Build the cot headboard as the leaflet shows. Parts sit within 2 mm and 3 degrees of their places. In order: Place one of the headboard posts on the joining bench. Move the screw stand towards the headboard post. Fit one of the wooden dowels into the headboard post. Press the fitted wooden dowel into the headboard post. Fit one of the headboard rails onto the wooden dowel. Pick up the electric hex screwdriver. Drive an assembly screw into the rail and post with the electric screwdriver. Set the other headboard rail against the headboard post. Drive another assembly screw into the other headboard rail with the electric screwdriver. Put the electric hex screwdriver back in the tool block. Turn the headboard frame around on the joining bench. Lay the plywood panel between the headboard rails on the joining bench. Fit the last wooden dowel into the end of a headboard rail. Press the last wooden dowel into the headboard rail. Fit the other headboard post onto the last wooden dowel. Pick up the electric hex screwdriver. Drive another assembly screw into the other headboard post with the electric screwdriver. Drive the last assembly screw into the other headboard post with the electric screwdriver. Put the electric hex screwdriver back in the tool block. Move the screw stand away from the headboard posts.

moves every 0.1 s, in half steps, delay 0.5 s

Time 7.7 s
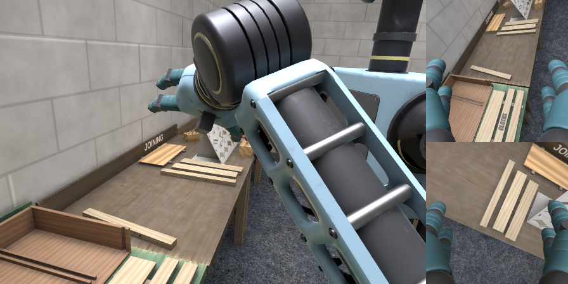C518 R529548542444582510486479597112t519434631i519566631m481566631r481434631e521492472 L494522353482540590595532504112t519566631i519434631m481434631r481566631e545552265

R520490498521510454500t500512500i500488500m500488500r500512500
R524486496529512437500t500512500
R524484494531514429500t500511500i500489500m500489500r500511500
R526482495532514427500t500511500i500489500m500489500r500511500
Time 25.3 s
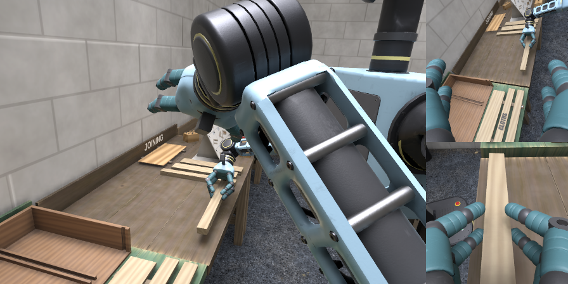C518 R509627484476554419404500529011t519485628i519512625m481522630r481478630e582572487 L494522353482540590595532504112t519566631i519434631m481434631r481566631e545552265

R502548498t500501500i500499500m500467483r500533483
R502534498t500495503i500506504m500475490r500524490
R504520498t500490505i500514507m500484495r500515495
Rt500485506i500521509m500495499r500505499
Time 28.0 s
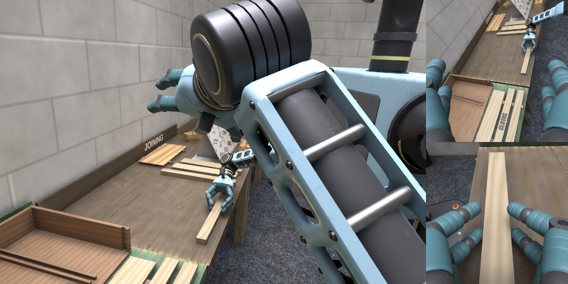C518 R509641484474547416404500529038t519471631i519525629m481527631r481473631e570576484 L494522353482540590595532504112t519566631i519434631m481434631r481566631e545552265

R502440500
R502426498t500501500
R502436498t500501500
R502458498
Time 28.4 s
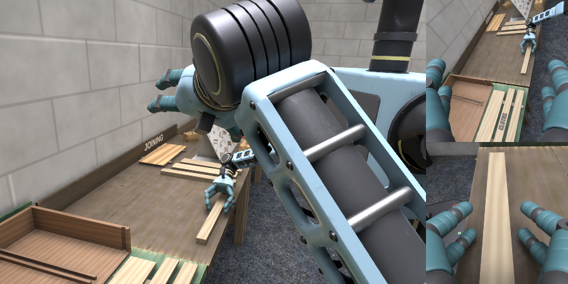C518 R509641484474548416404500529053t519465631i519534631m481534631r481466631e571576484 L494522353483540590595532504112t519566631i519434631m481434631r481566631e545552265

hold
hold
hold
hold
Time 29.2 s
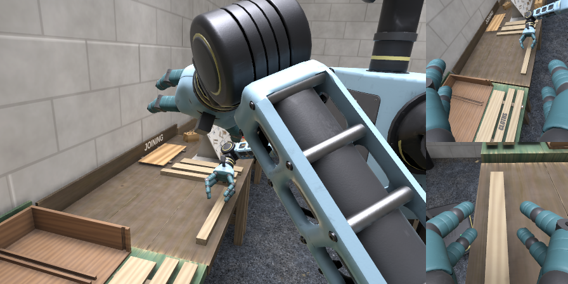C518 R509628484474548416404500529051t519466631i519534631m481533631r481467631e579573486 L493522353483540590595532504112t519566631i519434631m481434631r481566631e545552265

R462366497
R462364497e491468530
R460364497
R460362497
R460362497
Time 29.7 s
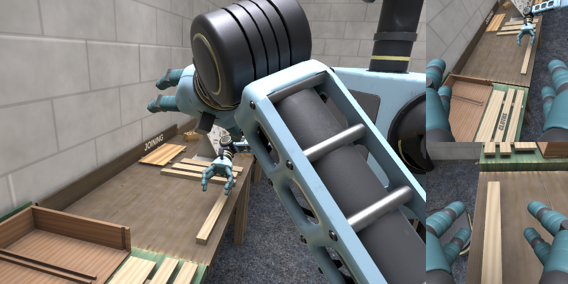C518 R505616484474548416404500529092t519445632i519553632m481552632r481448632e581571489 L494522353483540590595532504112t519566631i519434631m481434631r481566631e545552265

R462362499
R462364499
R464370497
R474406497
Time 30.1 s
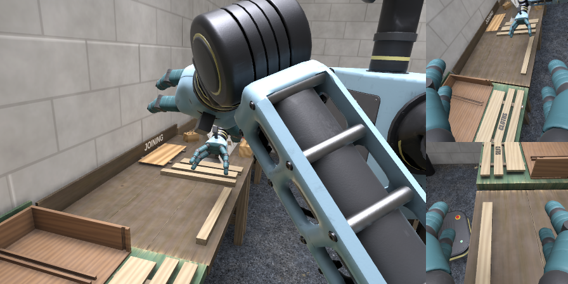C518 R499597483475548416404500529110t519437631i519563631m481562631r481438631e580567492 L494522353482540590595532504112t519566631i519434631m481434631r481566631e545552265

R488446498
hold
hold
hold
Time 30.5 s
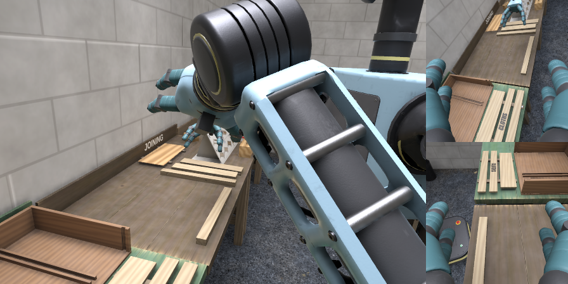C518 R491572483475548416404500529110t519437631i519563631m481563631r481437631e573559498 L494522353482540590595532504112t519566631i519434631m481434631r481566631e545552265

hold
B500499500
B500496500
B499492501
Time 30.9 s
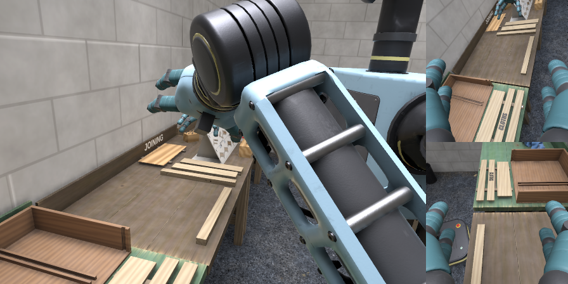C518 R489563483475548416404500529110t519437631i519563631m481563631r481437631e571557500 L494522353483540590595532504112t519566631i519434631m481434631r481566631e545552265

B499487502
B498482502
B498478502
B497474502
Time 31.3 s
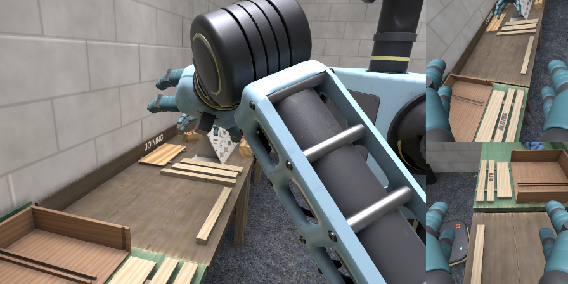C518 R489563483474548416404500529110t519437631i519563631m481563631r481437631e571557500 L494522353482540590595532504112t519566631i519434631m481434631r481566631e545552265

B497470503
B497466503
B497463504
B496459504
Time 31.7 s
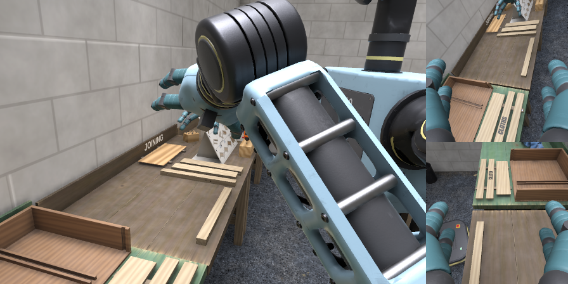C518 R489563489475548416404500529110t519437631i519563631m481563631r481437631e571557505 L494522358482540590595532505112t519566631i519434631m481434631r481566631e546552270

B495455505
B495452505
B496449505
B495446505
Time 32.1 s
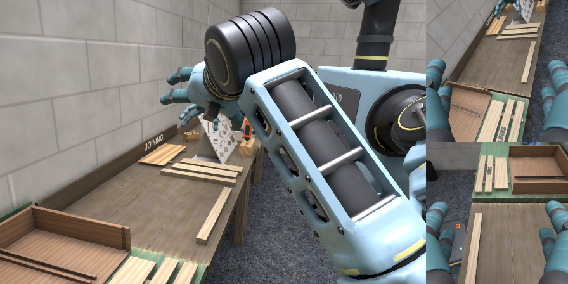C518 R489563502476548416404500528110t519437631i519563631m481563631r481437631e571557518 L495522371481540590595532506112t519566631i519434631m481434631r481566631e548552283

B495444505
B495442506
B494440506
B494438506
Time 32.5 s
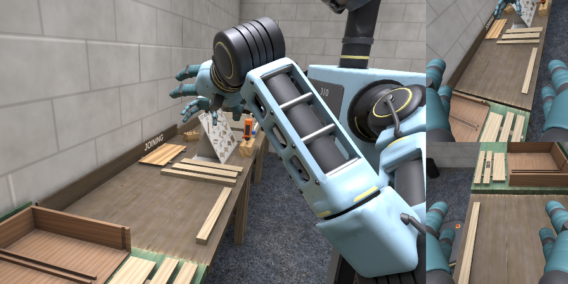C518 R489563521477548415404500526110t519437631i519563631m481563631r481437631e570557537 L497522390480540590594532507112t519566631i519434631m481434631r481566631e551552302

B494437506
B494435506
B494434506
B494434507
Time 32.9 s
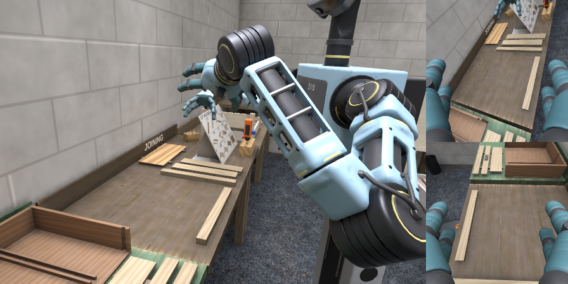C518 R488563548479548415403500524110t519437631i519563631m481563631r481437631e569557568 L499522417478540589594532509112t519566631i519434631m481434631r481566631e554552333

B494434507
B494434507
B494434506
B494435506
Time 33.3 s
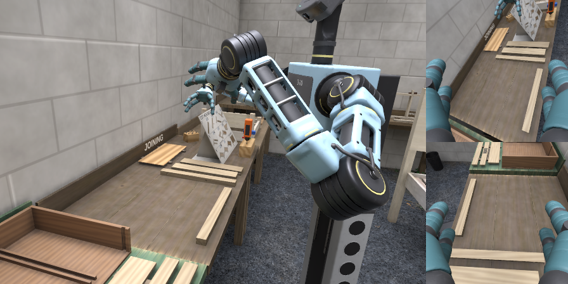C518 R487563571480548414403500523110t519437631i519563631m481563631r481437631e568557589 L500522441477540589594532510112t519566631i519434631m481434631r481566631e557552353

B494436506
B494437507
B494438506
B494440506
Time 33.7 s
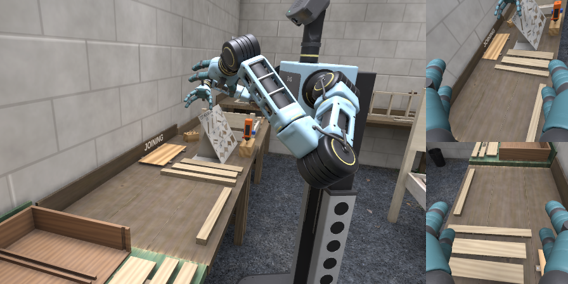C518 R485563598482548414402500521110t519437631i519563631m481563631r481437631e565557618 L501522468475540588594532512112t519566631i519434631m481434631r481566631e559552382

B495443506
B495445506
B495447505
B495450505
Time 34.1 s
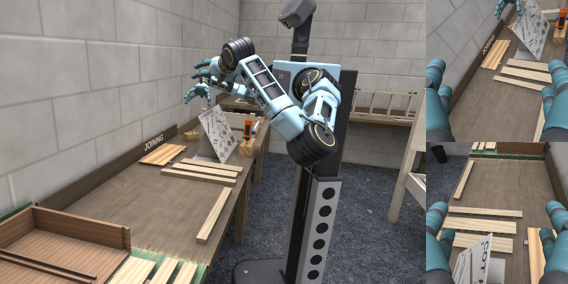C518 R482563628484547414402500519110t519437631i519563631m481563631r481437631e562557653 L501522498473540588594532514112t519566631i519434631m481434631r481566631e561552417

B495454504
B496457504
B496460504
B497463504
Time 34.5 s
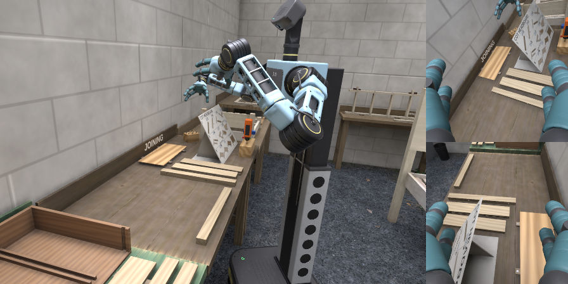C518 R480563648485547413401500517110t519437631i519563631m481563631r481437631e559557671 L500522519472540587593532516112t519566631i519434631m481434631r481566631e562552435

B497467503
B497472503
B497476503
B498480502
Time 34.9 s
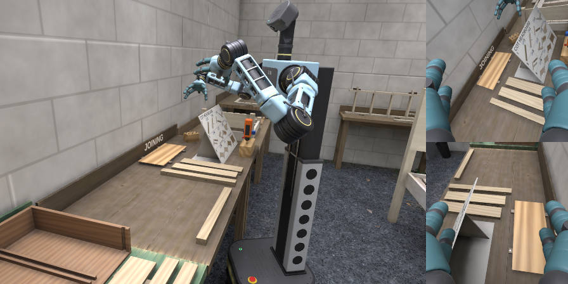C518 R477563669486547413401500516110t519437631i519563631m481563631r481437631e556557696 L500522540470540587593532517112t519566631i519434631m481434631r481566631e563552460

B499484501
B499488501
B499493501
hold
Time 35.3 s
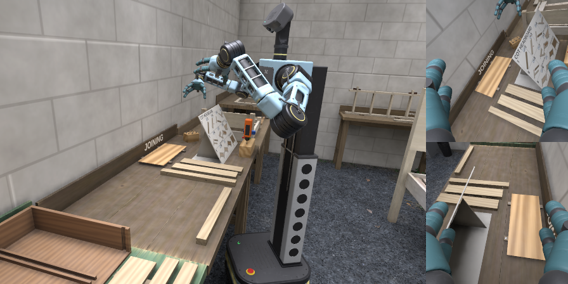C518 R476564680487547413401500515110t519437631i519563631m481563631r481437631e555557706 L499522551470540586593532518112t519566631i519434631m481434631r481566631e563552470

hold
hold
hold
hold
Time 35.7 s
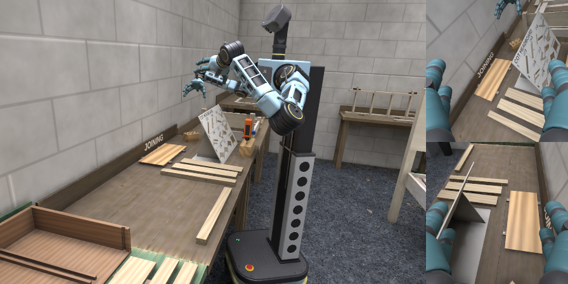C518 R475564685487547413401500514110t519437631i519563631m481563631r481437631e554557713 L499522557469540586593532518112t519566631i519434631m481434631r481566631e564552478

hold
hold
hold
hold
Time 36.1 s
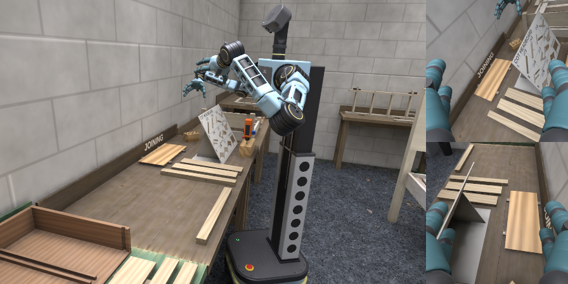C518 R475563685487548413401500514110t519437631i519563631m481563631r481437631e554557714 L500522556469540586593532518112t519566631i519434631m481434631r481566631e564552478

B501500501
B504500504
B505499506
hold
hold
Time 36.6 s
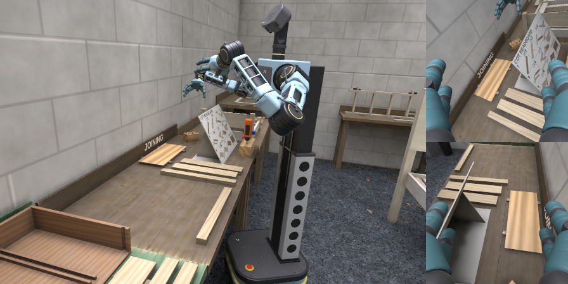C518 R475563685487547413401500514110t519437631i519563631m481563631r481437631e554557714 L499522557469540586593532518112t519566631i519434631m481434631r481566631e564552478

hold
hold
hold
hold
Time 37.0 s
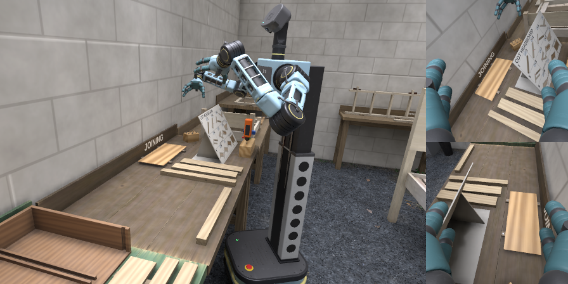C518 R473563684488547413401500513110t519437631i519563631m481563631r481437631e551557713 L499522556468540586593532519112t519566631i519434631m481434631r481566631e563552478

hold
hold
hold
R480536510516490501500
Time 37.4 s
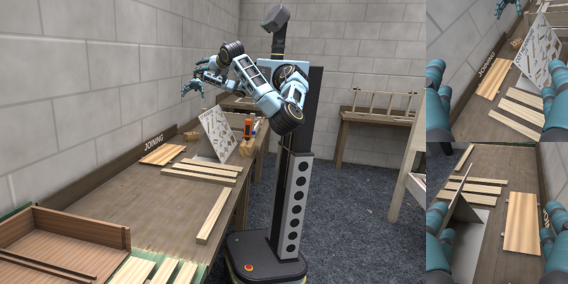C518 R473563684488547413401500513110t519437631i519563631m481563631r481437631e551557713 L499522556468540586593532519112t519566631i519434631m481434631r481566631e564552478

R455574524532478502500
R440606538546470502500
R440620550552468504500
R447624555554468504500
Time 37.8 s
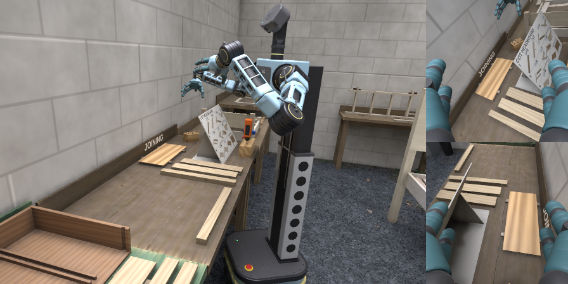C518 R473563684488548413401500513110t519437631i519563631m481563631r481437631e551557713 L498522556468540586593532519112t519566631i519434631m481434631r481566631e564552478

R459626556556466504500
R475624556554462504500
R493624562550456505500
R514618568545450508500
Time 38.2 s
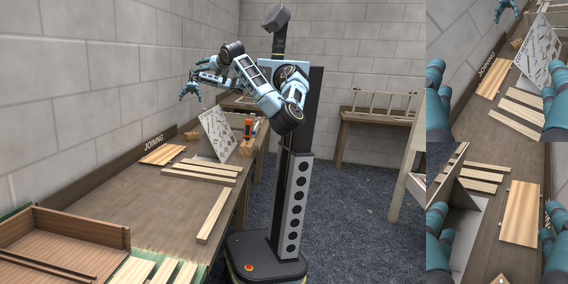C518 R467573686496558419400498503110t519437631i519563631m481563631r481437631e543551714 L499522556468540586593532520112t519566631i519434631m481434631r481566631e564552478

R534614571539446511500
R549608576534442514500
R558598574528442513500
R545568555521458510500
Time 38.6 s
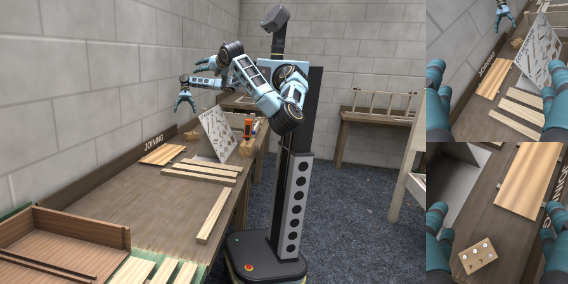C518 R460597697510580441402498481110t519437631i519563631m481563631r481437631e526550706 L499522556468540586593532519112t519566631i519434631m481434631r481566631e564552478

R527536529
R512514510
hold
hold
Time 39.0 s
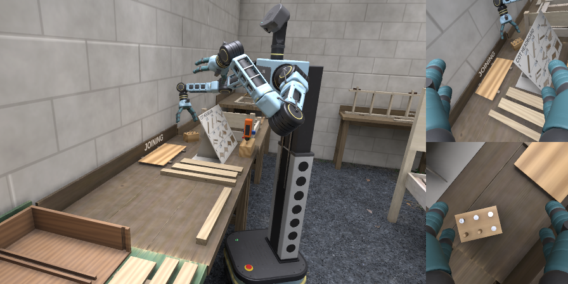C518 R463614708518590461410499456110t519437631i519563631m481563631r481437631e525552705 L498522556468540586593532519112t519566631i519434631m481434631r481566631e564552478

hold
hold
hold
hold
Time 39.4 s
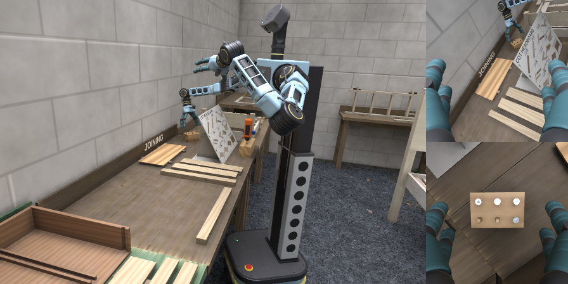C518 R469622715520594472420500441110t519437631i519563631m481563631r481437631e528553706 L499522556468540586593532519112t519566631i519434631m481434631r481566631e564552478

hold
R505528493
R508558487
R511578486
R511578486
R508568491
R505556495
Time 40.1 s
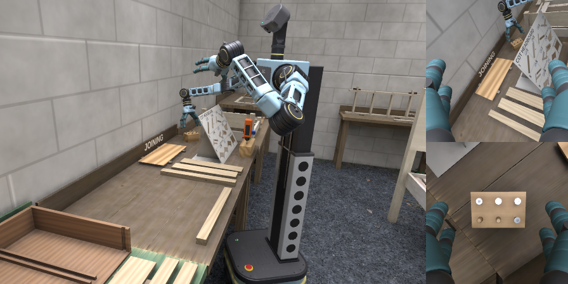C518 R469623715520594473420500441110t519437631i519563631m481563631r481437631e529553706 L499522556468540586593532519112t519566631i519434631m481434631r481566631e564552478

R503536496
hold
hold
hold
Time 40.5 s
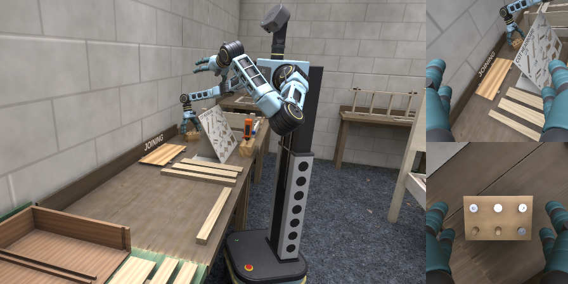C518 R470633713521594472420500441110t519437631i519563631m481563631r481437631e527557703 L498522556468540586593532519112t519566631i519434631m481434631r481566631e564552478

hold
R502498498500502500500t500505500i500494500m500494500r500505500
Rt500511500i500488500m500488500r500511500
Rt500511500r500511500
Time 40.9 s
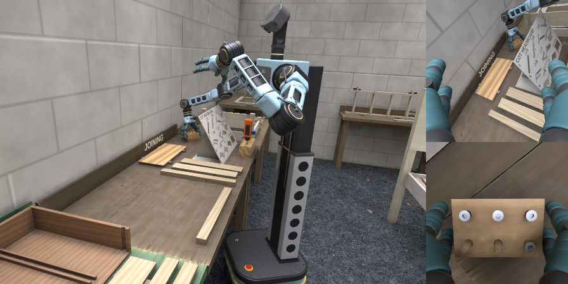C518 R470641713520594472420500441110t519437631i519563631m481563631r481437631e524559698 L498522556468540586593532519112t519566631i519434631m481434631r481566631e564552478

Rt500511500i500489500m500489500r500510500
Rt500502501i500495501m500495501r500504501
Rt500518501i500471500m500471500r500529500
Rt500537496i500443488m500443488r500556489
Rt500550489i500429473m500429473r500571474
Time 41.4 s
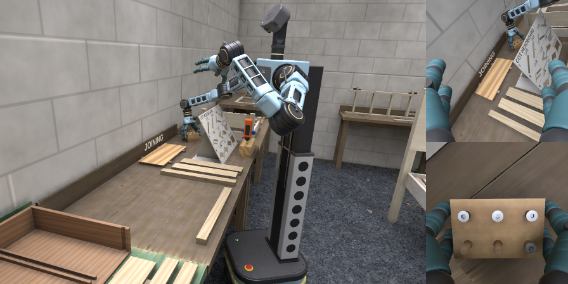C518 R470641713520594472419500441095t519444632i519556631m481555632r481444632e523560698 L499522556468540586593532519112t519566631i519434631m481434631r481566631e564552478

Rm500429472r500570473
Ri500429472
R502494500
R502474500
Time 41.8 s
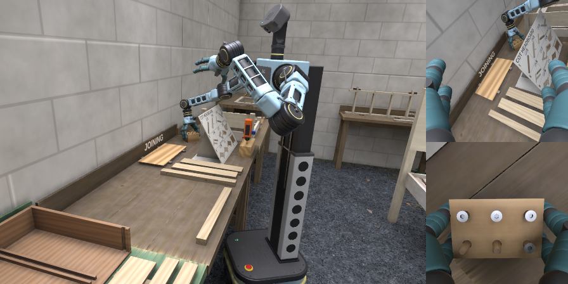C518 R470641713520594472419500441085t519449632i519550632m481550632r481449632e523560698 L499522556468540586593532519112t519566631i519434631m481434631r481566631e564552478

R502450500
R504430499
R504424499
R505442497
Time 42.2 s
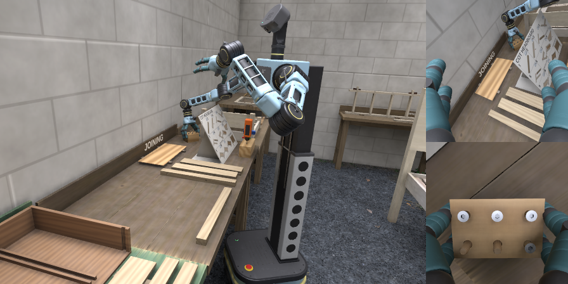C518 R470641713520594472419500441083t519451632i519550632m481550632r481451632e524560698 L499522556468540586593532519112t519566631i519434631m481434631r481566631e564552478

hold
R503484496
hold
hold
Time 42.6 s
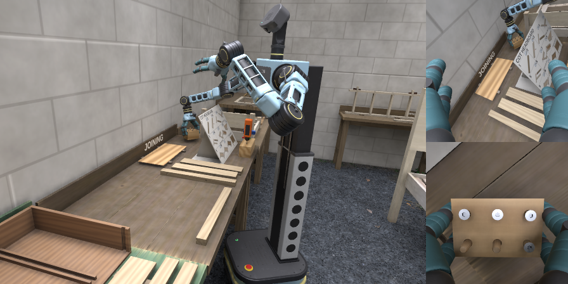C518 R470634713520594472419500441083t519451632i519550632m481550632r481451632e527558702 L498522556468540586593532519112t519566631i519434631m481434631r481566631e564552478

hold
R497458483500514502500
R490420468500528502500e529472532
R484390454498538502500e532458538
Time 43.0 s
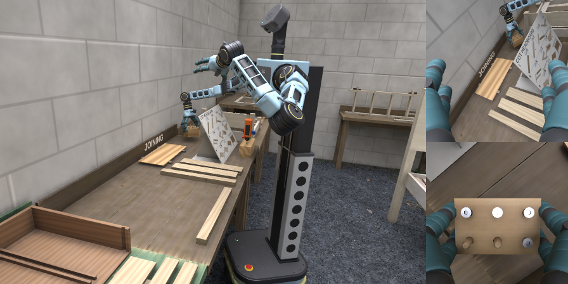C518 R470628713520594472419500441082t519452632i519550632m481550632r481451632e530556705 L498522556468540586593532519112t519566631i519434631m481434631r481566631e564552478

R483378448498542500500e528452536
R482372444496544499500
R482372444496546499500
R484372446496546501500
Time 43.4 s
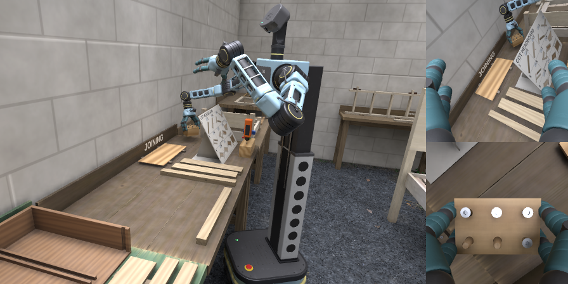C518 R470625712519594471417500444082t519452632i519550632m481550632r481451632e530555706 L498522556468540586593532519112t519566631i519434631m481434631r481566631e564552478

R484372446496546501500
R484372446496544501500
R484372444496544501500
R482372444496544501500
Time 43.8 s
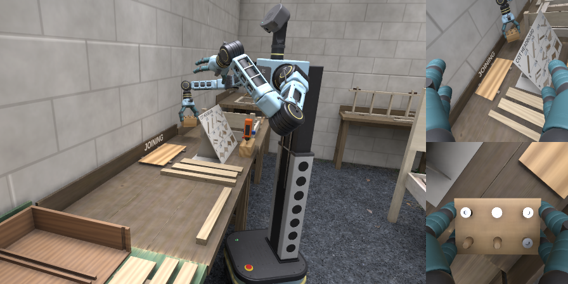C518 R466607704511594467406499465082t519452632i519550632m481550632r481451632e535548712 L499522556468540586593532519112t519566631i519434631m481434631r481566631e564552478

R482372444496546501500
R484372446496546501500
R484374446496546501500
R484374446496544501500
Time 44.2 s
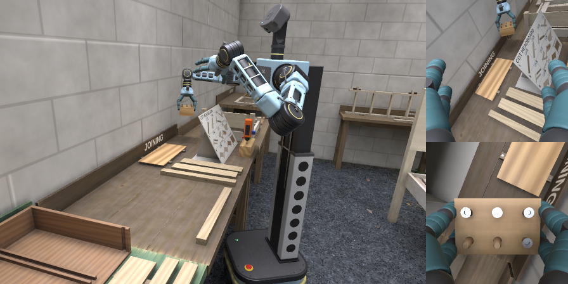C518 R462587695502593464401498490082t519452632i519550632m481550632r481451632e538541716 L498522556468540586593532519112t519566631i519434631m481434631r481566631e564552478

R483380448496542501500
R489412461498530502500
R496450479
hold
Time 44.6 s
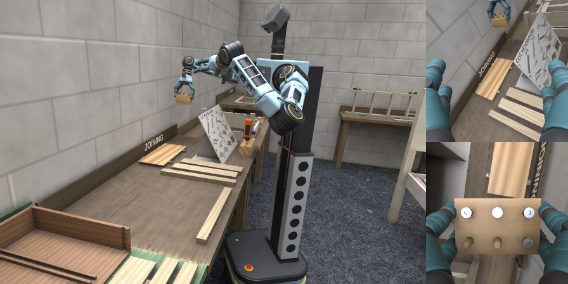C518 R459566686492593464401498515082t519452632i519550632m481550632r481451632e537537716 L498522556468540586593532519112t519566631i519434631m481434631r481566631e564552478

hold
hold
hold
B498501501
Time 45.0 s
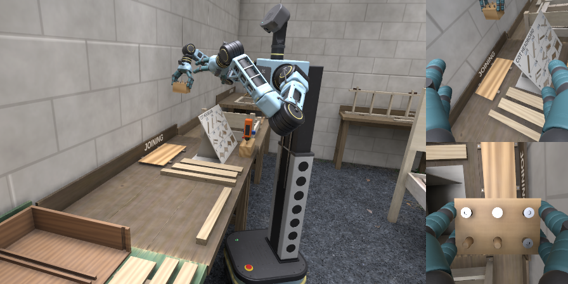C518 R456549679484592465407498536082t519452632i519550632m481550632r481451632e530537713 L498522556468540586593532519112t519566631i519434631m481434631r481566631e564552478

B491505503
R505496497 B480511507
B470517510
B461522513
